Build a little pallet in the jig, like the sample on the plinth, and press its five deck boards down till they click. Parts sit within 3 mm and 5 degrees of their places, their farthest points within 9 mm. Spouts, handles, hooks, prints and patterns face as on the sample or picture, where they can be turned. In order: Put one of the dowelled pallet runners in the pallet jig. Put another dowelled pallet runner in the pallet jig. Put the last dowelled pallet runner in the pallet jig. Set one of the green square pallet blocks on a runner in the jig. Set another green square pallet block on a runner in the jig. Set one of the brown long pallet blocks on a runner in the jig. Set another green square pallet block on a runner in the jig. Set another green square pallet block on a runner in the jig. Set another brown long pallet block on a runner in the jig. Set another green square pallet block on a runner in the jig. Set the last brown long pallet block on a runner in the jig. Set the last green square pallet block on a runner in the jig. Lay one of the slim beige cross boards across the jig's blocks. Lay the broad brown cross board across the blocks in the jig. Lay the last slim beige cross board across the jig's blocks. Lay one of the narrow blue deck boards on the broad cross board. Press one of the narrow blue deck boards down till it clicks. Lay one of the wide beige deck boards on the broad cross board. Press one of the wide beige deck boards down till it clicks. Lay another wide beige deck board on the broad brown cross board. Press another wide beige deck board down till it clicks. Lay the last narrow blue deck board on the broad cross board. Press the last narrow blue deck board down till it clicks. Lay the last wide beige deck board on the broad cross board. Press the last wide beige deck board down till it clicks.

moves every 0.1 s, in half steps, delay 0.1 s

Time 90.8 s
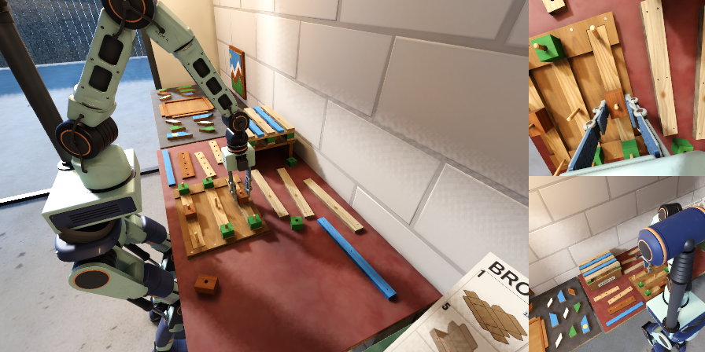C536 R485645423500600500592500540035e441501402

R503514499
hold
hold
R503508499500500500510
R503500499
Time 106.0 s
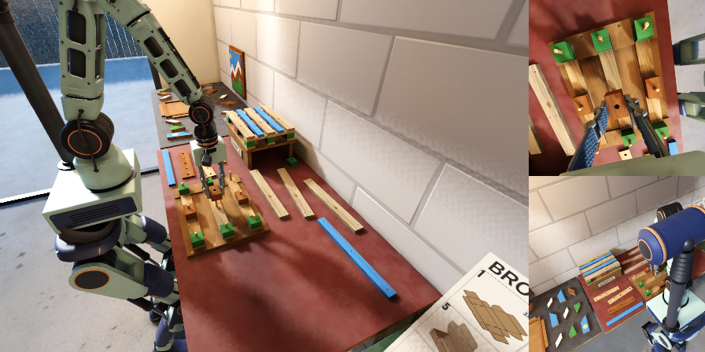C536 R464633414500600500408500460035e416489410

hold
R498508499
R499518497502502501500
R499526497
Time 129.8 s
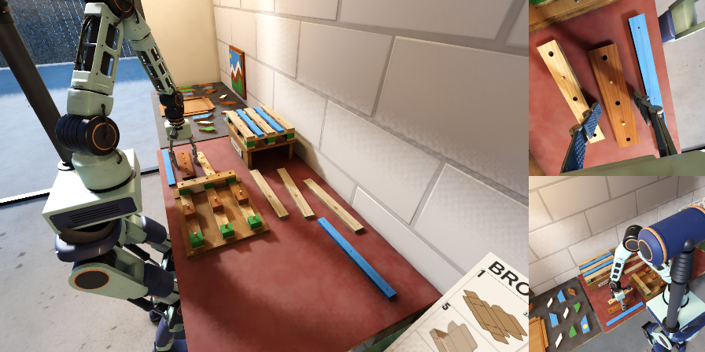C536 R416650488500600500407500463071e404501452

R500500500500500500460
R500500500500500500460
R500500500500500500490
R500500500500500500490
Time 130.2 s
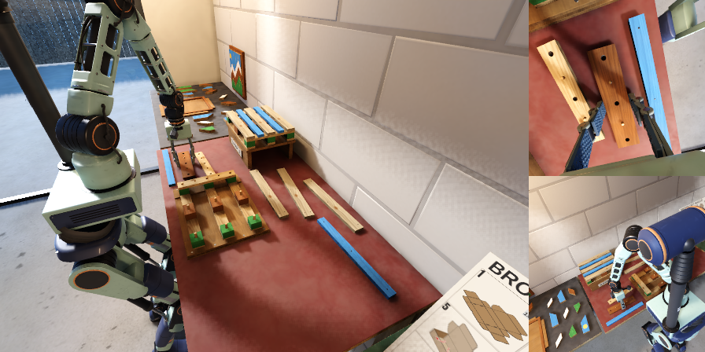C536 R416650488500600500407500463051e404501452

R501488498500498500490
R501466498500496500500
R504446491500488500500e499468452
R512436481500474500500e502464435
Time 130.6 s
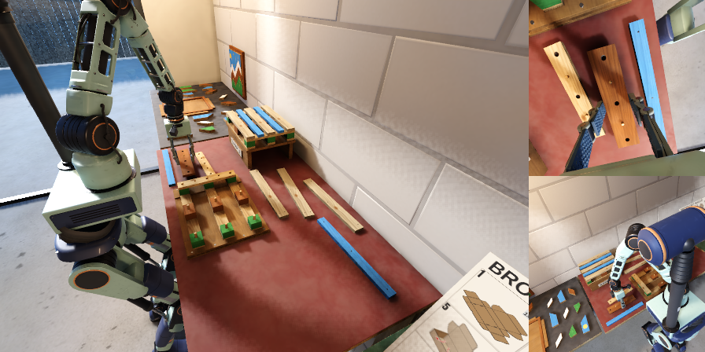C536 R417646488500600500408500461051e403499450

R523440468500466500500
R527450457500464500500
R531460448500462500500
R536470442497462501500
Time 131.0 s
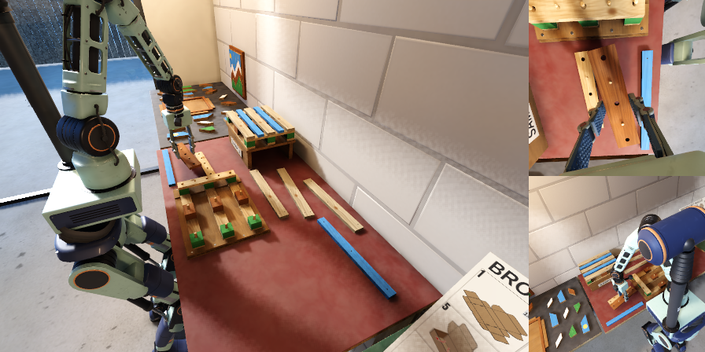C536 R421633480500600501421501439051e403492435

R540480439497462501500
R540486439500464500500
R539490436500464500500
R541494437498462499500
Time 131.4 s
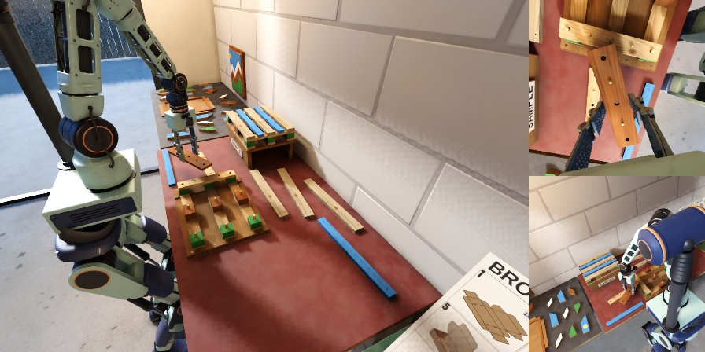C536 R430629467500600501440500420051e403488424

R543498438498462499500
R546500439500462500500
R548500440500462500500
R549500443498464499500
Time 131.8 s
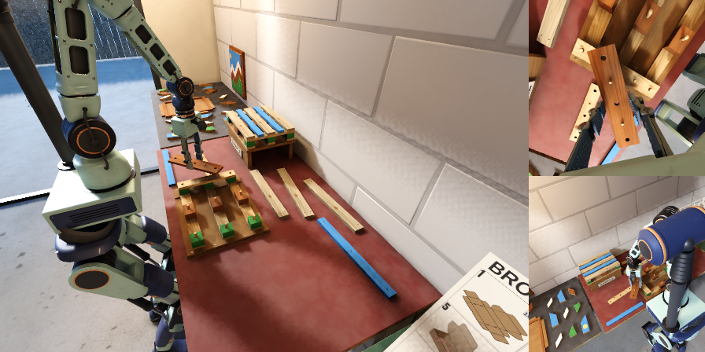C536 R439629453499600501465500406051e404487417

R549500443499464497500
R546500439501462498500
R541500437500462500500
R540500434498462499500
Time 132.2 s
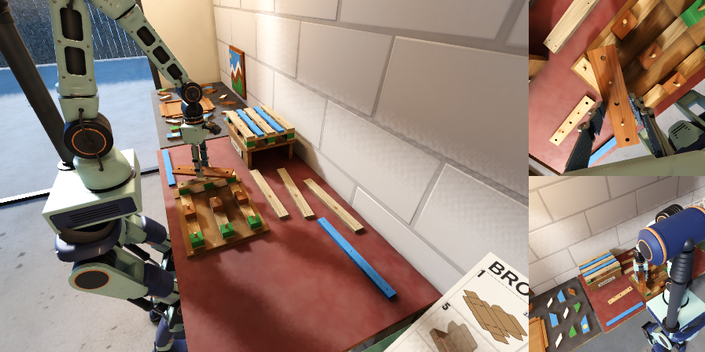C536 R449629440500600501492501400051e406487413

R536502433498462499500
R530502430498462499500
R530502432499464497500
R535504435501462498500
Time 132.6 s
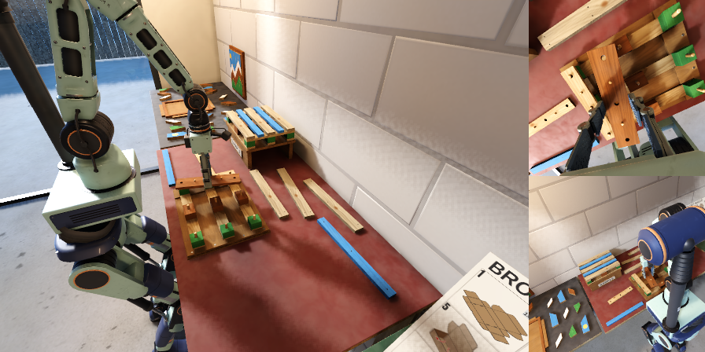C536 R457629425500600500520500402051e409487410

R533510445500468500500
R526518461498482499500
R514520478498492499500
R506510492498496499500
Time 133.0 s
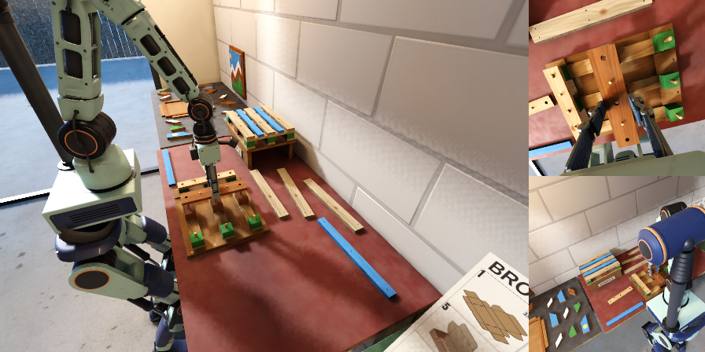C536 R463632415500600500538500408051e414488407

hold
R500498500
hold
R498506499
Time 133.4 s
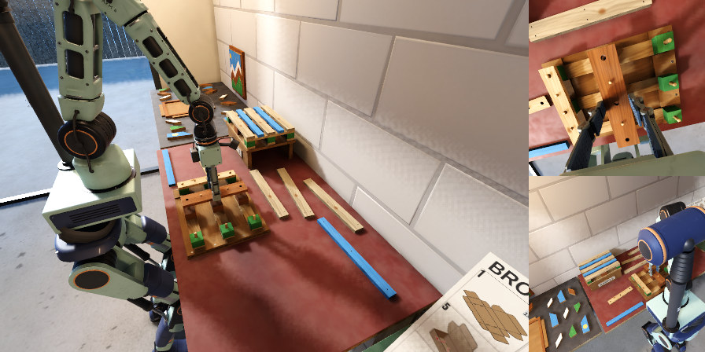C536 R463633414500600500539500408051e416489407

R498514499
R499520497498500499500
R499520497
R498518499
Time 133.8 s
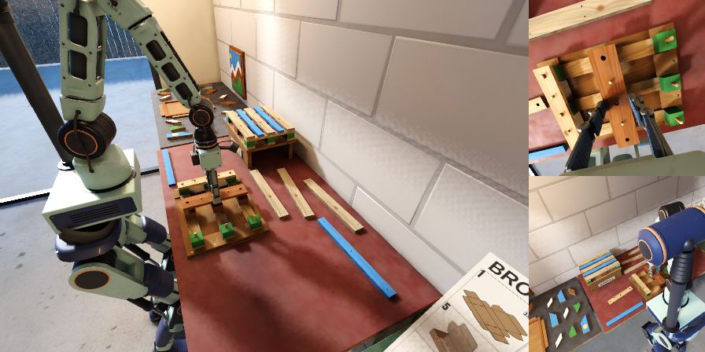C536 R463636414500600499540499408051e418490408

R498520499
R498524499
R500522500
R498518499
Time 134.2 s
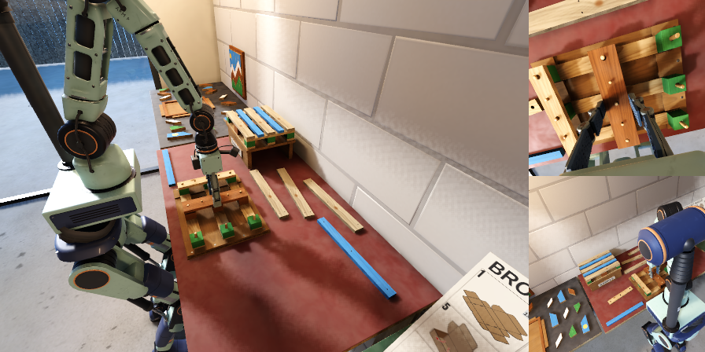C536 R463639414501600499539499408051e422491408

R500518500
hold
hold
R498508499499500502510
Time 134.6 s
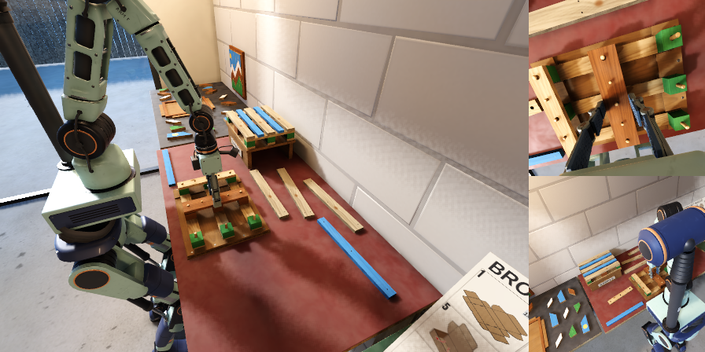C536 R463640414501600499539499408051e423492408

R498500499
R500496500
hold
hold
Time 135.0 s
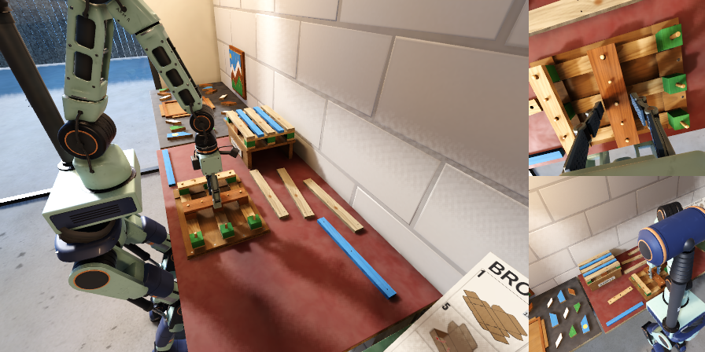C536 R463639414500600499539499408061e423492408

R502496501
R500474500
R498454505500502500500
R489462530500512500500
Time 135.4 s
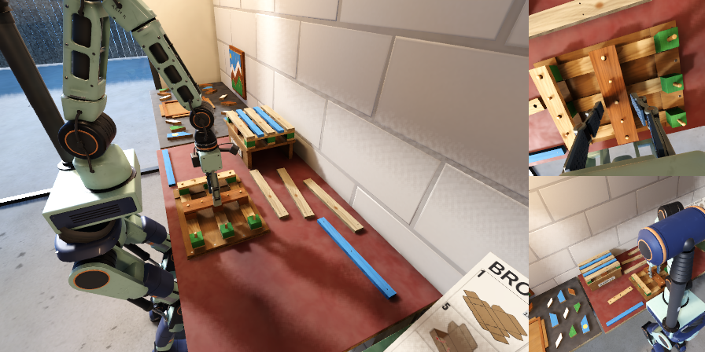C536 R463636414500600499539499408061e420491408

R480482557500526500497
R477494567500534500500
R476496566500538500500
R476498566500538500500
